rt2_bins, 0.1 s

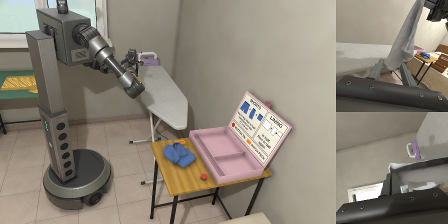R 509 -134 422, 80 60 0, 0 -1 -100, 2. L 482 82 201, 45 -89 -8, -89 -45 1, 45. Base. Camera -648 -1543 1049, 64 56 -53, 70 -71 9

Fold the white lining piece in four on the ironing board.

0 128 128 128 128 128 128 255 128 128 128 128 128 128 151 128 128 128
